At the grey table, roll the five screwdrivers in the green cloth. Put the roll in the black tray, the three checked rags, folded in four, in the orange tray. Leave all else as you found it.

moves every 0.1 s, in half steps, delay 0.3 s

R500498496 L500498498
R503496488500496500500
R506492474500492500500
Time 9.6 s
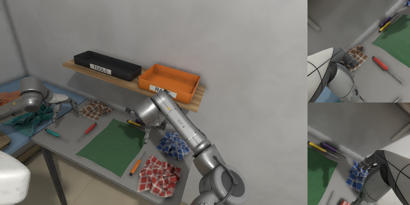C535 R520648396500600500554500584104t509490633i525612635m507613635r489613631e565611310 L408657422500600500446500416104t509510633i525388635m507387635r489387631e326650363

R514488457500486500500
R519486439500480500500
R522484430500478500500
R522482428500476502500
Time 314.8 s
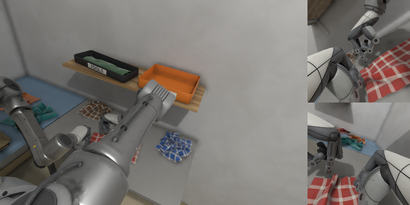C535 R452678419461591487418472550000t523548587i519552634m506547581r489544572e510578356 L442678399505593536486536408000t522452587i519448634m507453580r489457571e362614397

R494522499e492546495 L502512500
R494522501e493544493 L502512500
R494518499e492538495 L502508504
R496516498e492532495 L501504506
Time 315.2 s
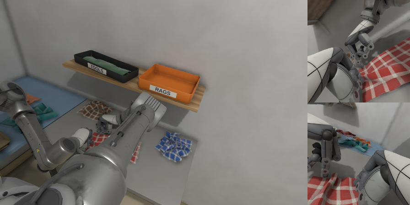C535 R449682420460590484416471545000t523548587i519552634m506547581r489544572e507588356 L443680399505593537487538408000t522452587i519448634m507453580r489457571e364617396

Re496522496 L503500508
R500502496 L503498510
L503496516
L502498518e501486508
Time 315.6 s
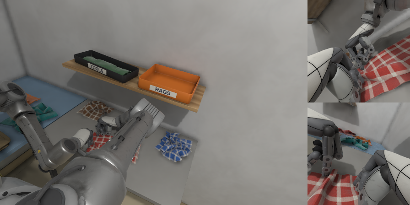C535 R448685421460590485416470545000t523548587i519551634m506547581r489544572e507593355 L444682401505593537487537408000t522452587i519448634m507453580r489457571e364617396

L502504520
L502508518
Ri499501500 L503508514
L501508510
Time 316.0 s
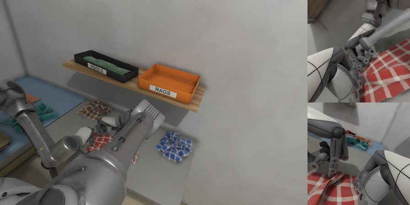C535 R448685421460590485416470545000t523548587i519551634m506547581r489544572e507593355 L444682405505593537487537408000t522452587i519448634m507453580r489457571e364615397

L502506504
Ri500499500
L500502500
Ri500501500
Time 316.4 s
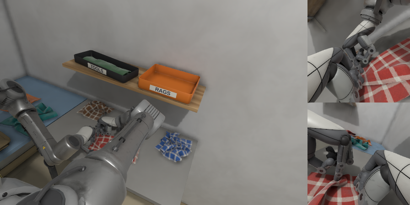C535 R448685421460590485416470545000t523548587i519552634m506547581r489544572e507593355 L445684407505593537487537408000t522452587i519449634m507453580r489457571e364615397

hold
hold
hold
R500502496i499503501 L500500498
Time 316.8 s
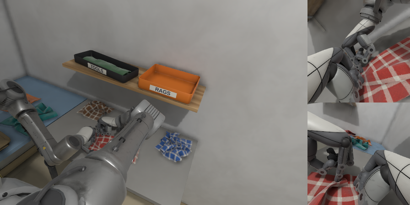C535 R448686421460590485416470545000t523548587i519550634m506547581r489544572e507593355 L444685407505593537487537408000t522452587i519449634m507453580r489457571e364615397

R500504496 L500500496
Ri499504501 L499502488
Ri499503501 L498502480
L498502476
Ri499504501 L498502476i500501500e506506497
Ri499503501 L498500476e508504497
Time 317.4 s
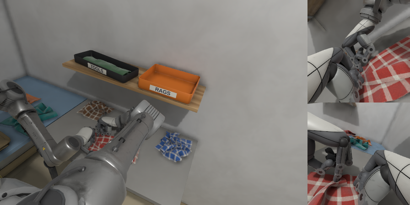C535 R448686421460590485416470545000t523548587i519551634m506547581r489544572e507594354 L444685406505593537487538408000t522452587i519448634m507453580r489457571e364616397

Re498516496 L498500476
L496500476
L496498476
Ri499503501 L498498476
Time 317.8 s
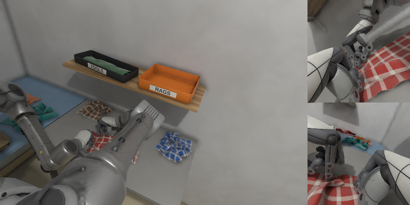C535 R448686421460590485416470545000t523548587i519551634m506547581r489544572e507594354 L444685401505593537487538408000t522452587i519448635m507453580r489457571e365618396

L498500478
L498500476
L498500476
L498500476e508506497
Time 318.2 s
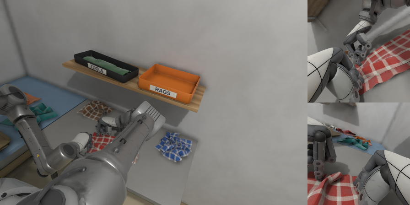C535 R449686421460590485416470545000t523548587i519552635m506547581r489544572e508594354 L443685396505593537487538408000t522452587i519449634m507453580r489457571e365620394

L498500478e508504499
L496498478
L498500478
L499500486
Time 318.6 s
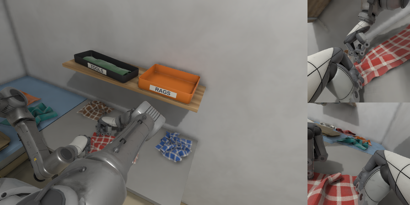C535 R449686421460590485416470545000t523548587i519552635m506547581r489544572e508594354 L442685392505593537487538408000t522452587i519448635m507453580r489457571e366622393

hold
L500498498
hold
hold
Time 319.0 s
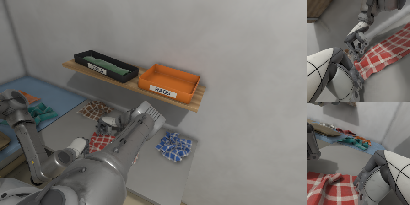C535 R449686421460590485416470545000t523548587i518552635m506547581r489544572e508594354 L442685389505593537487538408000t522452587i519449634m507453580r489457571e367624393

L500492500
L500486504
L501480516
Ri499502500 L502480526
L505484539e495470516
L506488545e494468518
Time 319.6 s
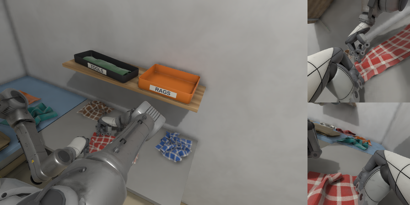C535 R449686421460590485416470545000t523548587i518552635m506547581r489544572e508594354 L442683390505593537487538408000t522452587i519449634m507453580r489457571e366622393

Ri500498500 L506496541e495474514
L503500532
L502508522
Ri500501500 L501514510
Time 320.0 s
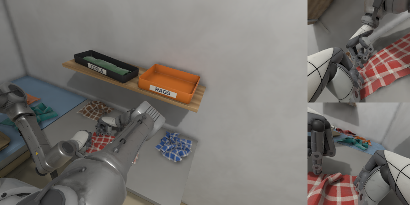C535 R449686421459590485416470545000t523548587i519552634m506547581r489544572e508594354 L443681399505593537487537408000t522452587i519449634m507453580r489457571e365617396

L500514504
L500512502
Ri500499499 L502510500
Ri500496499 L502510500
